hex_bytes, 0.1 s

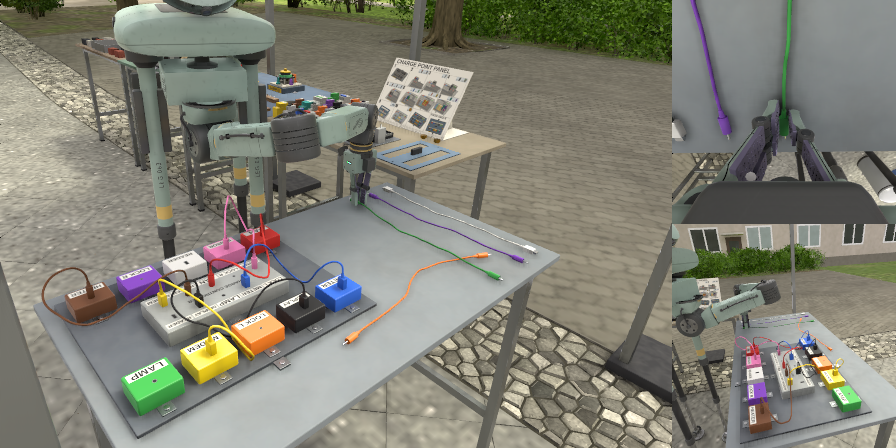R 84 599 1318, 0 100 1, -76 0 -66, 12. Base. Camera 628, 2 46 89, 100 -3 0

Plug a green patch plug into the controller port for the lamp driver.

8038006E67FF7C57FFEB7800800800
